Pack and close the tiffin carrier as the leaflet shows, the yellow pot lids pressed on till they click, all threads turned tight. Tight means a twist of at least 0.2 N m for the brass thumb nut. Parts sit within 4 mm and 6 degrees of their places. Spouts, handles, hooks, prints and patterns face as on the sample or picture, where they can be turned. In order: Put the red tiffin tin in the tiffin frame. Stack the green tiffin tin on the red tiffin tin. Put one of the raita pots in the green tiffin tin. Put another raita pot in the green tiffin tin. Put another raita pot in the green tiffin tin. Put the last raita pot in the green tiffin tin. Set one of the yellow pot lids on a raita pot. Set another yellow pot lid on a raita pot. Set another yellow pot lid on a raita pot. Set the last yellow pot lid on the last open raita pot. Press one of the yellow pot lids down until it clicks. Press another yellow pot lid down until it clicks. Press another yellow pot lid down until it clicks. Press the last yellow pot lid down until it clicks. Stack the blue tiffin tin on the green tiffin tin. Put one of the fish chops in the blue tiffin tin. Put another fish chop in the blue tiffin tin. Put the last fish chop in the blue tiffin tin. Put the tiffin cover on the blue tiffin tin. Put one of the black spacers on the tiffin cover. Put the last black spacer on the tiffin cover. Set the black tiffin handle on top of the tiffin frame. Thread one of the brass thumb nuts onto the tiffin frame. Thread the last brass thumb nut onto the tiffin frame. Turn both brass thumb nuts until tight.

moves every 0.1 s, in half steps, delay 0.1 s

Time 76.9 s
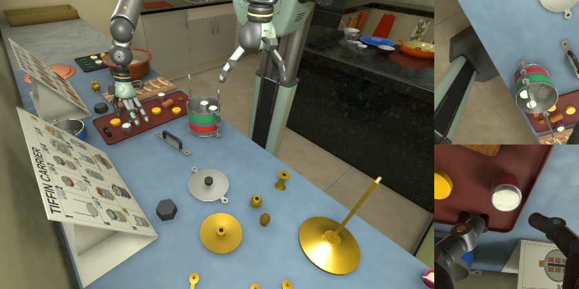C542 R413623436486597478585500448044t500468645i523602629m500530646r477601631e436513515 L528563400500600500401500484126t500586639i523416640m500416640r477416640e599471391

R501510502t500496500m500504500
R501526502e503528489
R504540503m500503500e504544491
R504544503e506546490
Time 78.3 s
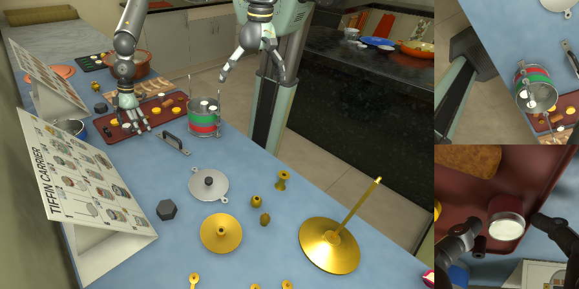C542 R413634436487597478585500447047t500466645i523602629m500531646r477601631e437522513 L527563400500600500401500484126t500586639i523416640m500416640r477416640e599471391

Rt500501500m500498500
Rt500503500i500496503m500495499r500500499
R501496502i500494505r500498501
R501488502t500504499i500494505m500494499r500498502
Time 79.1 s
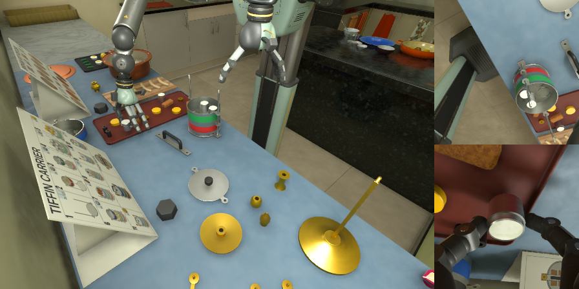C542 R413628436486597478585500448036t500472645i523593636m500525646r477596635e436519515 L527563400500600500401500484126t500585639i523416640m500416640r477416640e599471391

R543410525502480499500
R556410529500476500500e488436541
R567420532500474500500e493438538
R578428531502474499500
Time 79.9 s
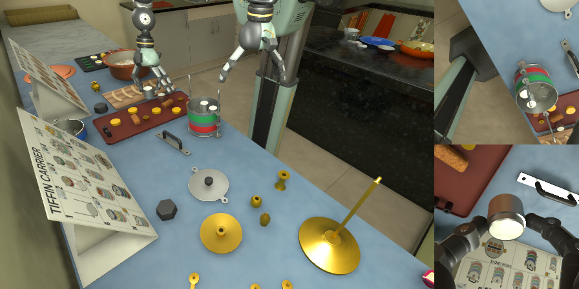C542 R441596446494596474598500480036t500472645i523592638m500525646r477597635e432496531 L527563400500600500401500484126t500586639i523416640m500416640r477416640e599471391

R603458506502476499500e513468482
R606466498502480499500e519472463
R607474493501486497500e519480456
R606488487499492498500e525488441
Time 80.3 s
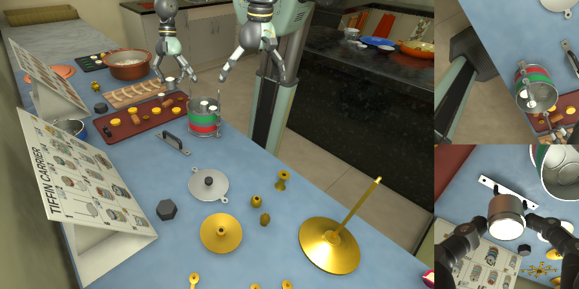C542 R464588447498597474600501496036t500472645i523592638m500525646r477597635e435489528 L527563400500600500401500484126t500586639i523416640m500416640r477416640e599471391

R605500480
R596518476
R582534475
R557546479
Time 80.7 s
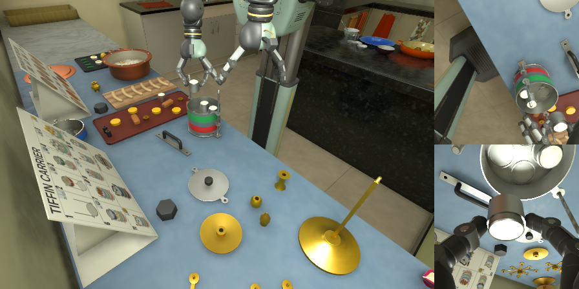C542 R486590442499597474600500498036t500472645i523592638m500526646r477597634e441488514 L528563400500600500401500484126t500586639i523416640m500416640r477416640e599471391

R532550488
R514540497e511526474
R504526503
R500510504500500500500
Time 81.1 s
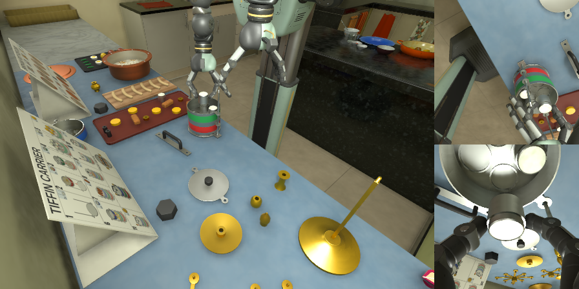C542 R492599439499597474600500498036t500472645i523592638m500526646r477597634e445495503 L527563399500600500401500484126t500586639i523416640m500416640r477416640e599471391

hold
R501498502
hold
hold
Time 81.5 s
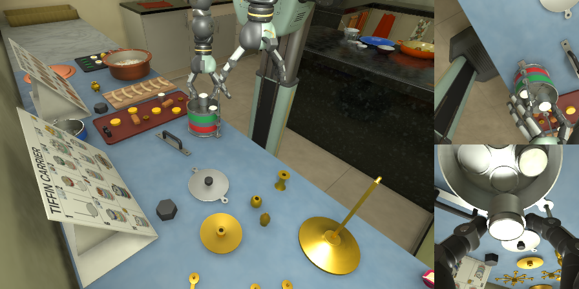C542 R492600439499597474600500498036t500472645i523592638m500526646r477597634e445495503 L528563400500600500401500484126t500586639i523416640m500416640r477416640e599471391

hold
R499508503
R500522500
R499540498
R498554496
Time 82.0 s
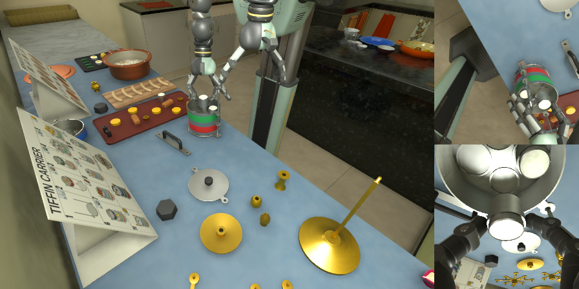C542 R492603439500597474600500498036t500472645i523592638m500526646r477597634e445497502 L528563400500600500401500484126t500586639i523416640m500416640r477416640e599471390

R498554496
R500546500
R499532503
R499520503e503512494
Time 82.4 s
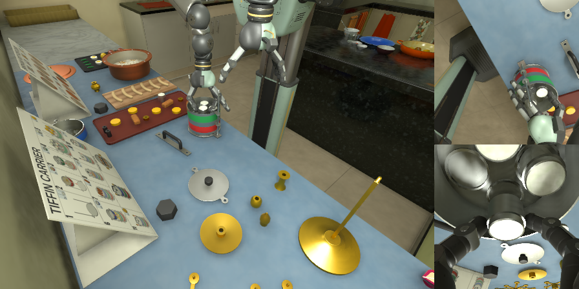C542 R492614438500597475600500498036t500472645i523592638m500526646r477597634e446506500 L528563399500600500401500484126t500586639i523416640m500416640r477416640e599471391

R502514504
R500510504
R499504503
R499500503
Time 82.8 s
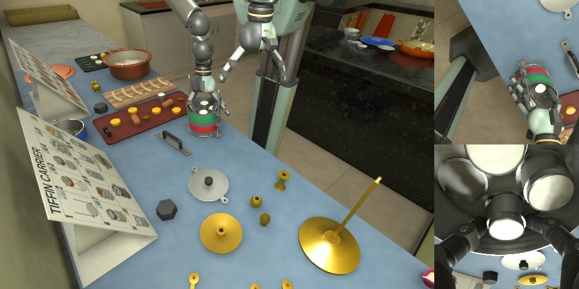C542 R492618438500597474600500498036t500472645i523592638m500526646r477597634e446508499 L528563400500600500401500484126t500586639i523416640m500416640r477416640e599471390

hold
hold
Rt500502500i500499500m500496499r500499500
Rt500501500i500499500m500499500r500499500
Rt500499500i500501500m500501500r500501500
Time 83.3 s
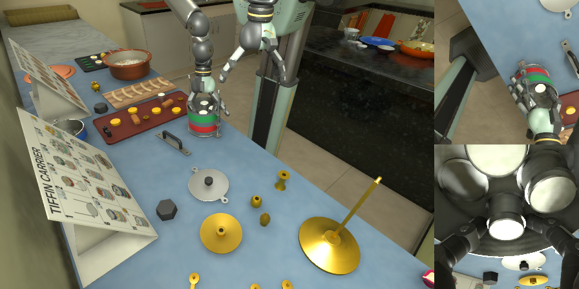C542 R492619438500597474600500498036t500472645i523591638m500525646r477595635e446508499 L528563400500600500401500484126t500585639i523416640m500416640r477416640e599471390

Ri500501500r500499501
Rt500499500m500501500
Rt500499500m500501500
Rt500498500m500502500r500501500
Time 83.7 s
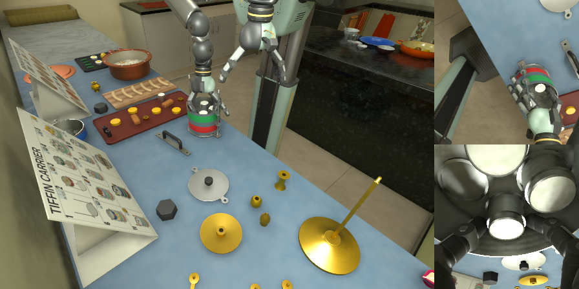C542 R492619438500597474600500498038t500471645i523592638m500527647r477595635e446508499 L528563400500600500401500484126t500585639i523416640m500416640r477416640e599471390

Rr500502499
Ri500504497m500502500r500504497
Ri500508494r500505496
Ri500509493r500505495
Ri500507494m500501500r500504496
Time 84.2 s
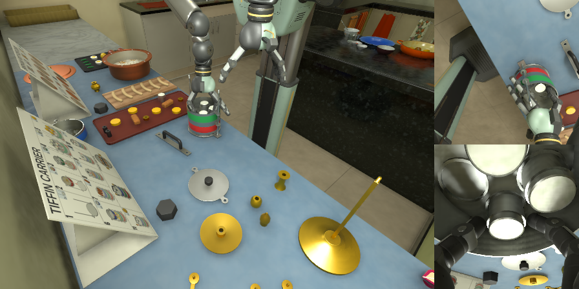C542 R492619438500597474600500498042t500469645i523596635m500529647r477599633e446508499 L528563400500600500401500484126t500585639i523416640m500416640r477416640e599471390

Ri500504496r500503497
Ri500503497
hold
hold
R501490502
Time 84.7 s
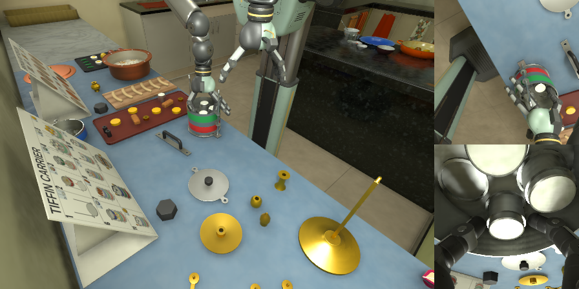C542 R492619438500597474600500498043t500469645i523602630m500530647r477599633e446508499 L528563400500600500401500484126t500585639i523416640m500416640r477416640e599471390

R501480502
R499462503
R500442504
R499418503e500444513
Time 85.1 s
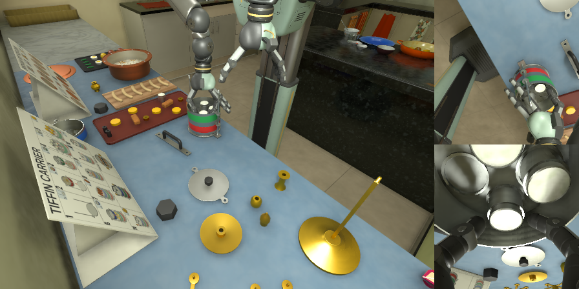C542 R492614438500597474600500498043t500469645i523602629m500530647r477599632e446505500 L528563400500600500401500484126t500585639i523416640m500416640r477416640e599471390

R496402505501496502500e503430519
R482398509506488506500e502426526
R467402515509480509500e502428533
R448418525510476510500e497438542
